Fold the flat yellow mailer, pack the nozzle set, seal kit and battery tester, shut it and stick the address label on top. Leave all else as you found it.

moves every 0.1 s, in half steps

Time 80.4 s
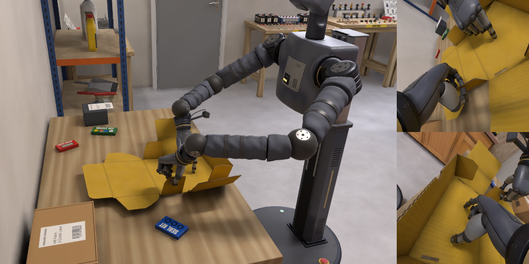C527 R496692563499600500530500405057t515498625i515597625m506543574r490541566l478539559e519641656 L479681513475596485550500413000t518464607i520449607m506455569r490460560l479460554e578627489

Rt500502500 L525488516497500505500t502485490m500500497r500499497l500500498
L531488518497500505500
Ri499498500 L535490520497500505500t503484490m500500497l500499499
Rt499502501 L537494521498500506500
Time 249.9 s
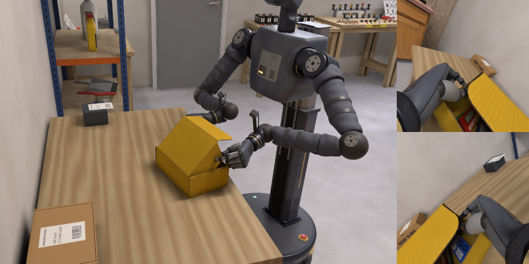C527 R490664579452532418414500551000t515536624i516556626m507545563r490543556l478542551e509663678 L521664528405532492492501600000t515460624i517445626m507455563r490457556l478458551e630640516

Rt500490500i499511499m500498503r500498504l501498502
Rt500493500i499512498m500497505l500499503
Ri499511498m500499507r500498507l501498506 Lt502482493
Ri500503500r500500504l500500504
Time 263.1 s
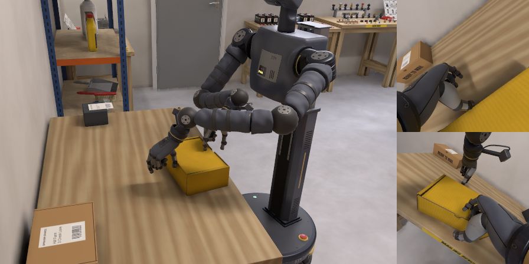C527 R519673565496597475411485457039t515510624i515585626m506543574r490540566l478539559e508658654 L472678532508599511595489529046t517495624i515412625m506456574r490460566l478461560e570621519

R475444529498502506500t500505500i500498500e472480506 L499428490i500502500
R453452555497502512500t500502500i500501500e458480540 L511432486501502503500t497495500i500504500
R436472575498504515500e454484573 L522450483502506504500
R429488583498504518500i500499500e460486593 L531472484502506504500t499491500i500508500m500500497r500500498l501500498
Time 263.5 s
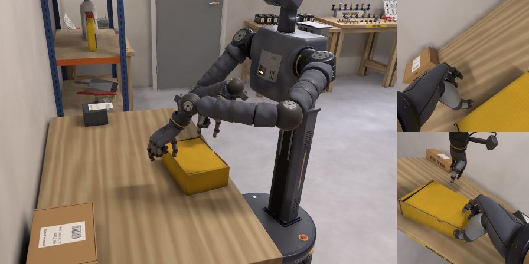C527 R512663572491596474411480459033t515513624i515580625m506543574r490540566l478539559e501655662 L472664530506599512595491528041t516492625i515415625m506456574r490460566l478461560e573615515

R427496584497504519500t500501500i500499500e466484606 L537486483501506503500t500496500i500504500m501500500r499500500l501500500
R427498584495504518500t501500500e471480612 L538490484502506501500t500498500r500500501
R426498586496506517500t500505500i500495500m500500499e476474615 L538490484503506502500t501493499i501508499m501500500r500500499l500500499
R426498586498506518500t500502500i500499500m500501500e484466615 L538490484502506504500t500497500i500505500m500500501r500500501l500500501
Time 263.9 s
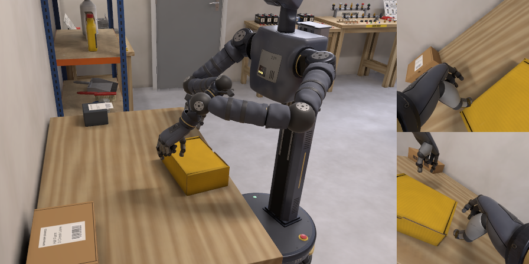C527 R494662592476593472414466463032t515514624i515579625m506543574r490540566l478539559e494651685 L481660526505599513597492523033t515486624i515421625m507456574r490460566l479461559e582615510

R427498584497504519500t500506500i500495500m500500499e491458618 L540492482502506504500t500496500
R429498585497504519500t500499500i500499500m500500501e500452619 L540492482503506502500i500501500r500500501l500500501
R427498584495504518500t500501500i500500499e509446617 L538490484503506502500t500492499i500508499m500500498r500500498l500500498
R427498584495504518500i500499500e515438611 L538488484501506503500t500496500i500504500m499500500r500500499l500500499
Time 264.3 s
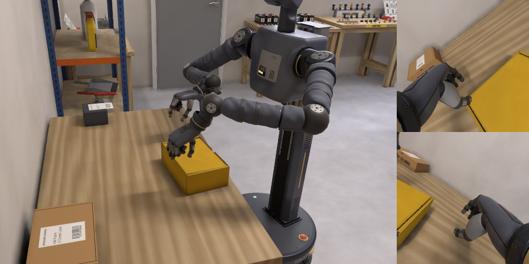C527 R480661608464589471417455466028t515517624i515575626m506543574r490540566l478539559e494640711 L488659523503599514598494519027t515483624i515426625m507457574r490460566l479461560e591614507

R427498584497506519500t500501500i500501500e518434602 L538490484501506503500t500496500i500503500
R427498584498506518500 L540490482502506504500t500497501i500503501m500500501r500500501
R427500584496504517500t500506500i500495500m500500499 L540492482503506502500t500497500
R426498586495504518500t500503500i500498500m500500499 L538492484503506502500t500496500i500504500
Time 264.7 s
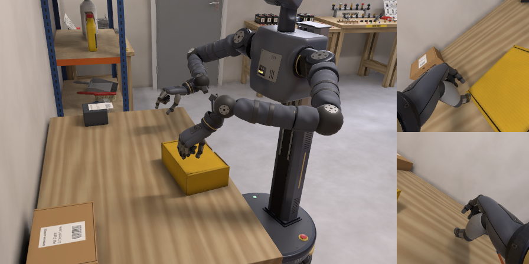C527 R464661626451582471423444470028t515517624i515576625m506544575r490540566l478539559e499626731 L497657519501599515599497515018t515477625i515431625m506457574r490460565l478461559e601613504

R426498586497504519500t500506499i500494499 L537490483502506504500t500495500i500505500
R426498583497506519500t500499500i500499500m500500501 L538490484502506504500i500506500
R427500584497506519500t500500501m500500501 L538490484502506504500t500496500
R427500584495504518500t500498500i500502500 L536492485t500495500i500504500
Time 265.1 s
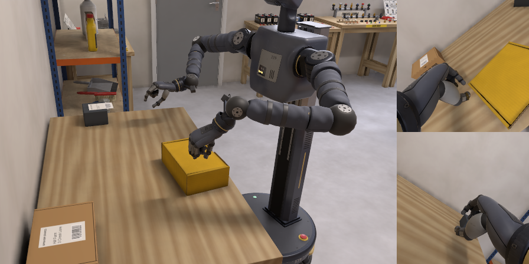C527 R445660646438573470432431475022t515521624i515572625m506543574r490540566l478539559e504613741 L506654516499599517599499510010t515472625i515437626m506457574r490460566l478461559e610612503

R427500584496504517500t500505499i500496499m500500499 L521494490502502501500
R426500586496506517500t500502500i500498500m500501500 Lt500495498i501506498
R425498585497506519500t500506499i500495499m500500499 L500500500t500498500i500501500
R424502582497506519500t500500501i500500501m500500501
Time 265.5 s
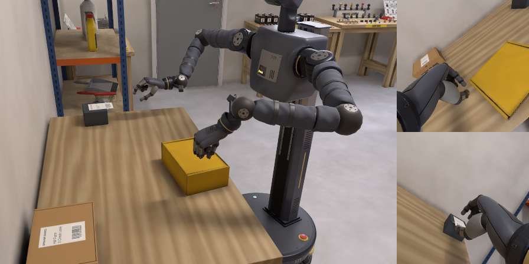C527 R429659664428563471441422478018t515523624i515570625m506544574r490540566l478539559e507605745 L508654514498598517600500509002t516466624i516442625m506457574r490460566l478461559e613612503

R422510574496504517500t500504499i500496499m500499500 Lt499501501
R422520559496504514500t500499501i500501501m500500501 Li500499500
R434532529t500499500e484540480
R451536502500502504500
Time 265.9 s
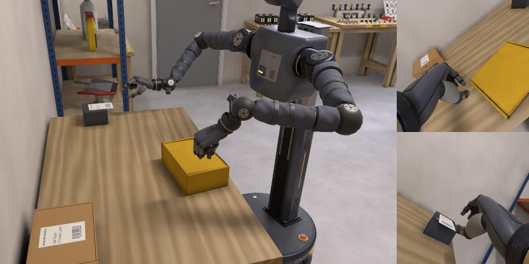C527 R413663676422555471448417482017t515525624i515570625m506543574r490540566l478539559e506610743 L508654515499598517600500509004t515467624i516440625m506457574r490460566l478461559e613612503

R474522493
R493508496
hold
hold
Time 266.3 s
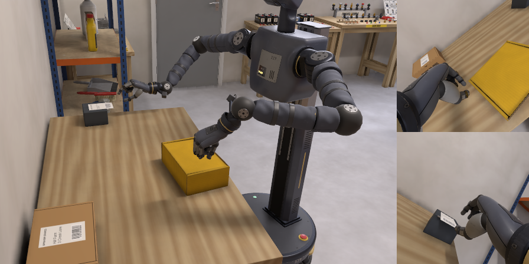C527 R410666675421554471449416482018t515524624i515570626m506543574r490540566l478539559e504614741 L508654514499598517600500509004t515467624i516440625m506457574r490460566l478461559e613612503

R485514493t500501500i500498500
R470530488
R461536483t500505499i500494499m500500499
R463534484t500500501i499499500m499500500
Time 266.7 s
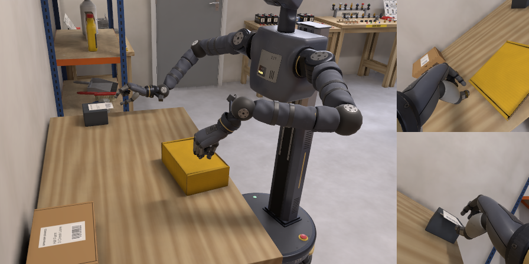C527 R404671673421554471449416482016t515525624i516568626m506543574r490540566l478539559e502620737 L508654514499598517600500509004t515467624i516440625m506457574r490460566l478461559e613612503

R469526485t500501500m499500500
R473516490t500498500i500501500m500500501
R473510490t500501500
R475508491
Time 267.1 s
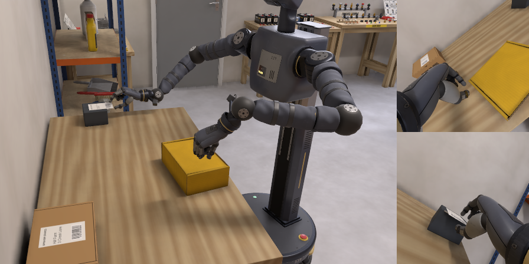C527 R398675671421554471449416482015t515525624i515567625m506543575r490540566l478539559e499627731 L508654514499598517600500509004t515467624i516440625m506457574r490460566l478461559e613612503

R485506493
hold
R502500501
Rt500505500i500497500
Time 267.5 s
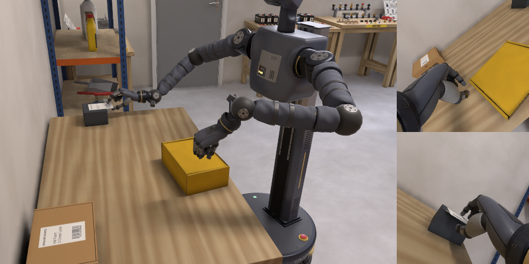C527 R396676670421554471449416482014t515526625i516567625m506543575r490540566l478539559e499628730 L508654514499598517600500509004t515467624i516440625m506457574r490460566l478461559e613612503

Ri500496500
Rt500505500
Rt500505500i500496500
Rt500505500i500496500
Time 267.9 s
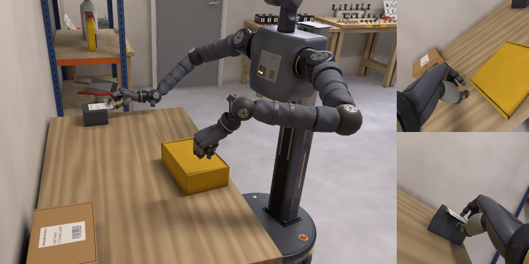C527 R396676670421554471449416482007t515532625i516564625m506543575r490540566l478539559e499628730 L508654514499598517600500509004t515467624i516440625m506457574r490460566l478461559e613612503

Rt500505500i500496500
Rt500505500i500495500
Rt500505500i500495500
Rt500505500i501495500
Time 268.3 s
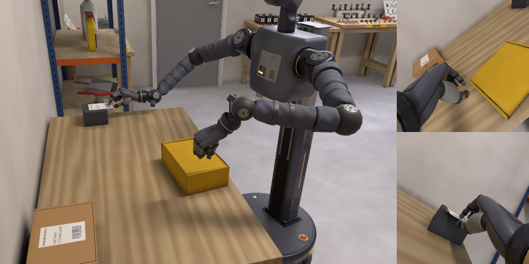C527 R396676670421554471449416482000t515537625i516559625m506543575r490540566l478539559e499628730 L508654514499598517600500509004t515467624i516440625m506457574r490460566l478461559e613612503

Rt500505500i501495500
Rt500502500i500498500
Rt500506498i500495498m500500499
Rt501510496i502491496m500500497r500500497l501500498
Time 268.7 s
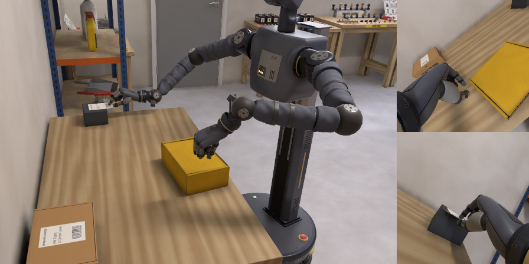C527 R396676670421554471449416482000t515540625i516556626m506543575r490540566l478539559e499628730 L508654514499598517600500509004t515467624i516440625m506457574r490460566l478461559e613612503

Rt501512495i502488495
Rt501510496m500500497l501500497
Rm500500497r500500497
Rm500500497l500500498
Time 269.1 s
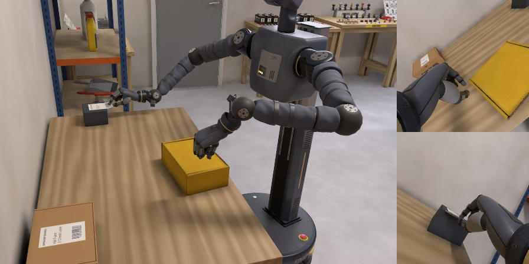C527 R396676670421554471449416482000t515543624i516556625m506543572r490540563l479539557e499628730 L508654514499598517600500509004t515467624i516440625m506457574r490460566l478461559e613612503

R503502499m500500497r500500497l500500498
R512500503m500500497r500500497l500500498
R525500509m500500497l500501498
R536498514i502488496m500500497r499501497l500501498
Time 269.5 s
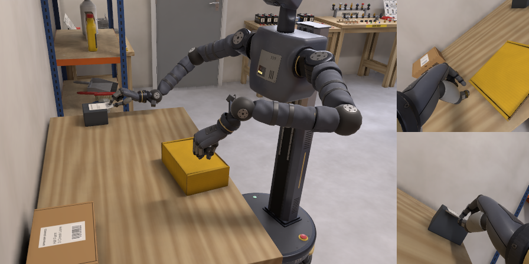C527 R398676670421554471449416482000t516543624i516557625m506544567r491540559l479540554e500627731 L508654514499598517600500509004t515467624i516440625m506457574r490460566l478461559e613612503

R540492516t500508497m500500497l500501498
R544484516i502487495m500500497l500501498
R555476518r500501499
R571462522i502489496m500501498l500501499
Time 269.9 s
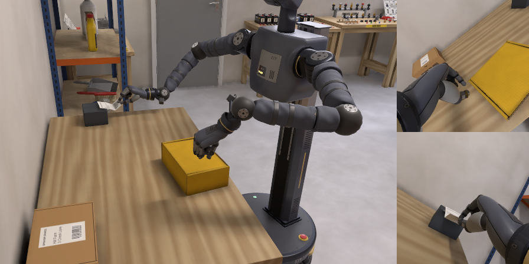C527 R408673674421554472449416482000t515543623i516554625m507544564r490541557l478541552e503620738 L508654514499598517600500509004t515467624i516440625m506457574r490460566l478461559e613612503

R588452518t501508497r500502499
R594454491
R589462457
R577472428
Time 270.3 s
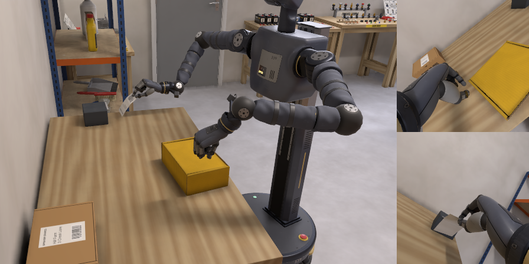C527 R427664673421554472449416482000t515543623i517554625m507545563r490543556l478542551e507608745 L509653515499598517600500509004t515467624i516440625m506457574r490460566l478461559e613612503

R566476411
R563480405
R563480405500500500500e483552470
R563480405
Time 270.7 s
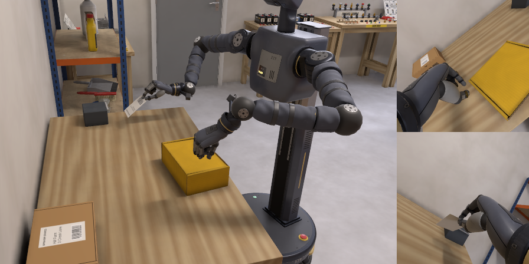C527 R439660656421555472449416482000t515543623i517554625m507545563r490543556l478542551e505616741 L508654514499598517600500509004t515467624i516440625m506457574r490460566l478461559e613612503

R561480404500500500500
R562482407500502500500
R562480407
R562480407e486580425
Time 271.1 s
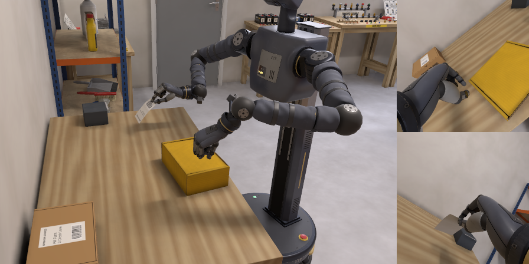C527 R454655633421555473448416482000t515543623i517554625m507545563r490543556l478542551e502633730 L508654514499598517600500509004t515467624i516440625m506457574r490460566l478461559e613612503

R562480407e486576413
R563480405e493576403
R563480405e498572395
R562480407e504566386
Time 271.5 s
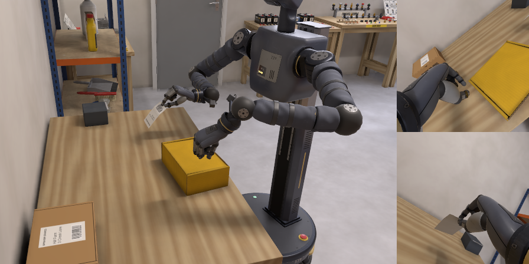C527 R468651613421555473448416482000t515543623i517554625m507545563r490543556l478542551e501649710 L508654514499598517600500509004t515467624i516440625m506457574r490460566l478461559e613612503

R562482407e511558382
R561486404500500500500e516550378
R559488403e522538376
R558494402e527530380
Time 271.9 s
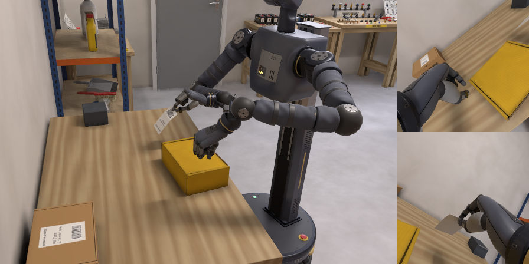C527 R479648596421555473448416482000t515543623i517554625m507545563r490543556l478542551e504660685 L508654514499598517600500509004t515467624i516440625m506457574r490460566l478461559e613612503

R556498401e534522384
R555500402e538514389 L500500500
R555502402498500499500e542504394
R553502401e545498396
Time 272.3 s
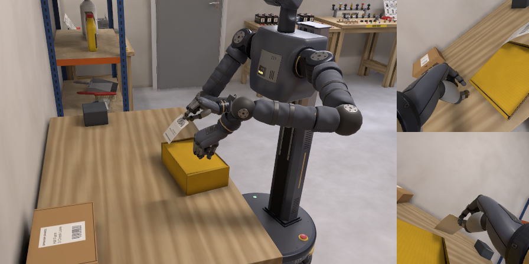C527 R493648572420555474448416483000t515543623i517554625m507545563r490543556l478542551e512663661 L508654514499598517600500509004t515467624i516440625m506457574r490460566l478461559e613612503

R552502403500500500500e543490402
R544502419e522478417
R533500440e501466435
R516500467e493476462
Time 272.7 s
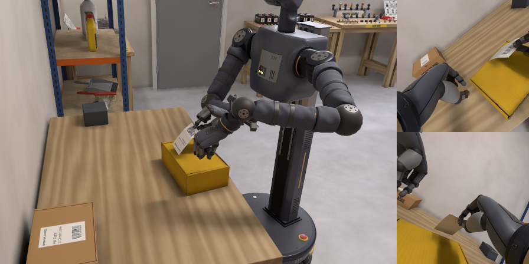C527 R502648555420554474448416483000t515543623i517554625m507545563r490543556l478542551e517659642 L509654514499598517600500509004t515467624i516440625m506457574r490460566l478461559e613612503

Rt502508498
hold
hold
hold
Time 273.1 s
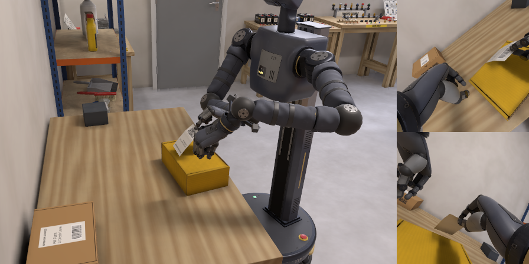C527 R503648553420555474448416483000t515543624i517554625m507545563r490543556l478542551e517658641 L508654514499598517600500509004t515467624i516440625m506457574r490460566l478461559e613612503

hold
R510514499500496500500
R518528497500492500500
R516534501
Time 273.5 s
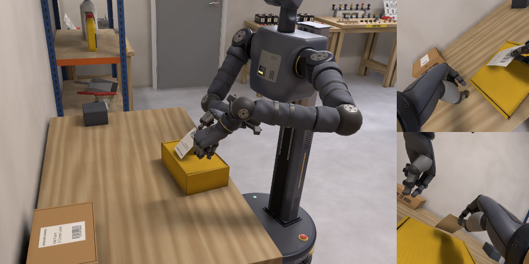C527 R505652553421555471449416481000t515543624i517554625m507545563r490543556l478542551e518659642 L508654514499598517600500509004t515467624i516440625m506457574r490460566l478461559e613612503

R510534504
R510532506
R515530510
R516528512
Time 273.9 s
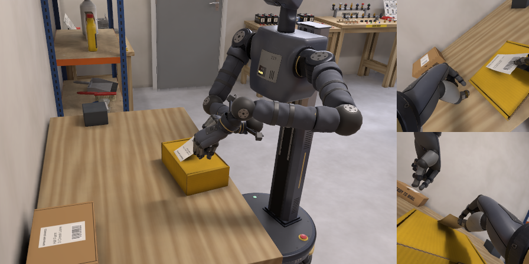C527 R508658554421555471449416481000t515543624i517554625m507545563r490543556l478542551e520661644 L508654514499598517600500509004t515467624i516440625m506457574r490460566l478461559e613612503

R516530512e506508509
R514530511e506506509
R512530510e508508510 L498500503
R512532510 L491506525
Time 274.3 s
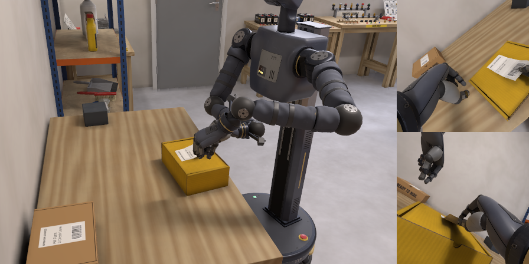C527 R511665557421554471449416481000t515543624i517554625m507545563r490543556l478542551e522663646 L508654515499598517600500509004t515467624i516440625m506457574r490460566l478461559e613612503

R512530510 L480512554
R507518507 L468516579e459508505
L462520594
L460522600
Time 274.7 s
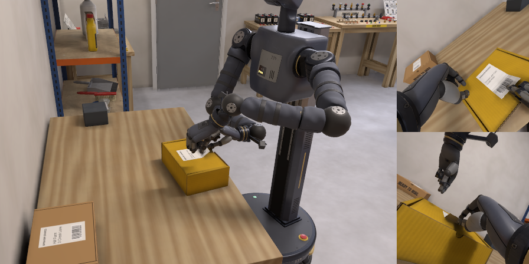C527 R512668558421555471449416481000t515543624i517554625m507545563r490543556l478542551e523664647 L502657529499598517600500509004t515467624i516440625m506457574r490460566l478461559e605614504

L461524598
L469534587
L477548570
L489552540
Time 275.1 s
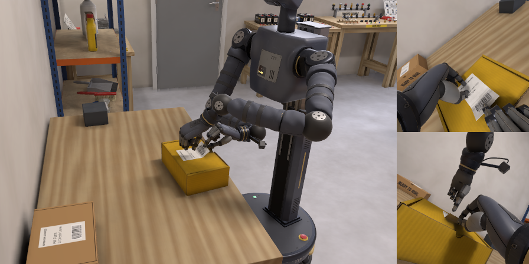C527 R512668558421555471449416481000t515543624i517554625m507545563r490543556l478542551e523664647 L495666549499598517600500509004t515467624i516440625m506457574r490460566l478461559e594620508

L496546514
L502538501
L503530499
L503524499
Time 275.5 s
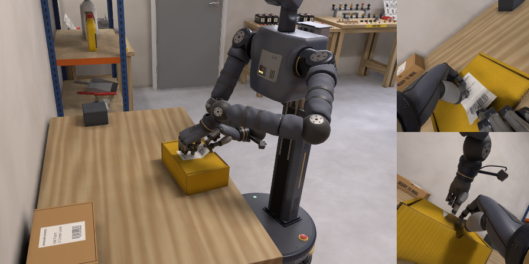C527 R512668558421555471449416481000t516542624i517553625m507545563r490543556l478542551e523664648 L495671550497598517600501509004t515467624i516441625m506457574r490460566l478461559e593624509

hold
Rt502510496 Li499498501
Lt500499500
Rt501508497i501492497
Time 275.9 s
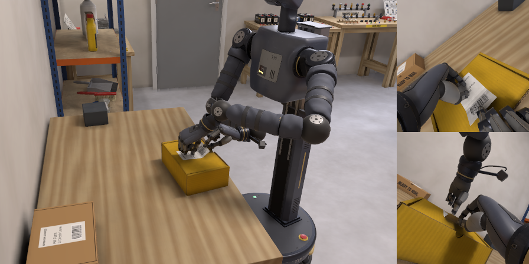C527 R512668558421555471449416481000t516543624i517553625m507545563r490543556l478542551e523664648 L494670550497598517600501509004t515468624i516441625m506457574r490460566l478461559e593624509

Rt500502499i500497499 Li499497501
Rt500499500i500501500 Li499496501
Rt500498500i500502500 Lt501498500
Rt500497500i500504500 Li499495501
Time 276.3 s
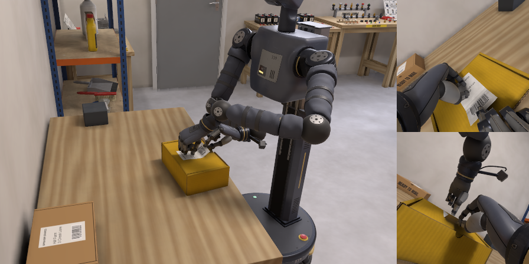C527 R512668558421554471449416481000t515540624i517554625m507545563r490543556l478542551e523664648 L495670550497598517600501509004t515468624i516441625m506457574r490460566l478461559e593624509

Rt500496500i499505500
Rt500492500i499506501m500498503r500500503l501498502
Rt500492500m500499507r500499504l500499503 Li499495501
Rt500493499m500499505r500498507l501498506
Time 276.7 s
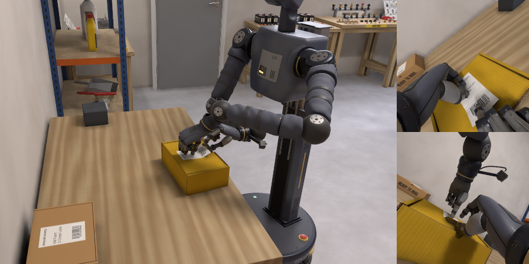C527 R512668558421554471449416481006t515531625i516561626m507543567r490542559l478540553e523664647 L495670550497598517600501509003t515467624i516441625m506457574r490460566l478461559e593624509

Ri500501500m500500503 Li499494501
Rt500496499i499503500m500500502r500500504l500499502
R503496502r500500502l500500502
R508492503t500499500i499503500m500500502r500500502
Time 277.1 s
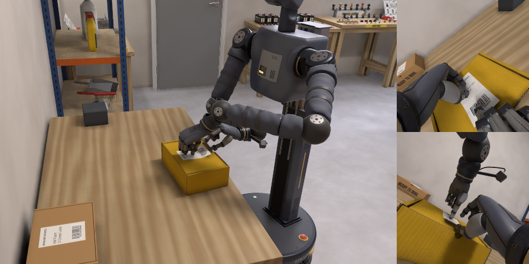C527 R513667558421554471449416481011t515527624i515563626m507543570r490541564l478539557e523664647 L495671550498598517600501509003t515467624i516440625m506456574r490460566l478461559e593624509

R511494505t500501501m500500502 Lt502499500
R513496506t500502501m500500502l500500502
R518498509m500500502r500499501 Li499494501
R520498510t500501500i500502500m499500502e519512507
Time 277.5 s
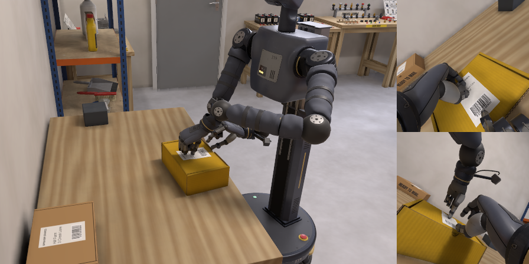C527 R517666560421554471449416481010t515528625i515564626m507543572r490540566l478539559e524665648 L495671550498598517600501509003t515466624i516440625m506456574r490460566l478461559e593624509

R524496511m499500502l501500500e529518514
R522494514t500497500i500503500e531520518
R503488533i500503500m500500501e515518536 Lt502500500e500500500
R481482552t500497500i500503500e503520559 Lt502503500i498491502
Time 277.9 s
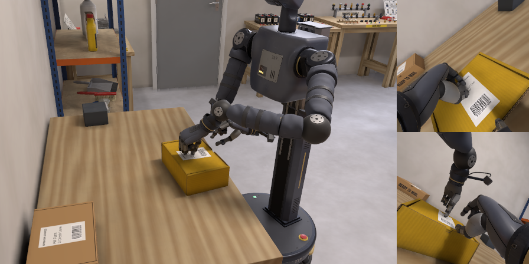C527 R520663566421555471449416481014t515526625i515567626m506543574r490540566l479539559e530669652 L495671550497598517600501509003t515466624i516439625m506456574r490460566l478461559e593624509

R468480558499498497500t500496500i500504500e488514564 L503524499499498497500t502504500
R464484553502496494500t500497500 L504524500499496497500t502507500i498487501
R462486542503496492500t500495500i499505500 L507524500t502508501i498486502
R460488536504494490500t500497500i499503500 L509524501500496496500t501508501i498484502
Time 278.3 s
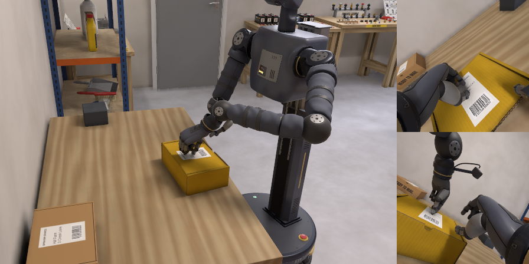C527 R514660576424558470446418479019t515523625i515571626m506543574r490540566l479539559e525671665 L495671550497599517599502511006t516469623i515438624m506456574r490460566l478461559e594623509

R459488531505494489500t501494500i500506500 L509522501t500511501i498482502
R457490530505494489500t500498500i500502500 L509522501502496494500t499511501i498481502
R458490528505494489500t500494500i500506500e464488539 L508524503t499512500i499479501
R458490528506492487500t500498500i500502500 L506524502500496496500t499509500i499479501
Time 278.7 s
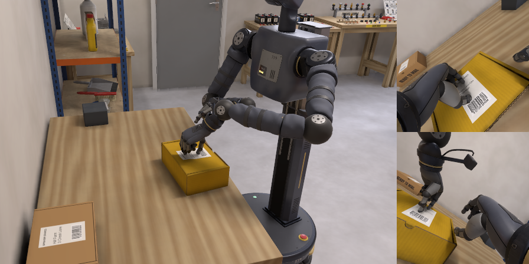C527 R506658582431565468441424474026t515518625i515576626m506543574r490540566l479539559e519669674 L497671550496599517599501513021t516480624i515432625m507456574r490460566l478461559e594624509

R457490527506492487500t500493500i500506500 L506524502t500509500i500477500
R456490529505492489500t500498500i500502500 L505522503502496494500t500507500i500477500
R457490530505494489500t500493500i500507500 L505522503t499507499i500476499
R457490530504494486500t500497500i500503500e469476542 L503522502502498494500t499506499i500476498
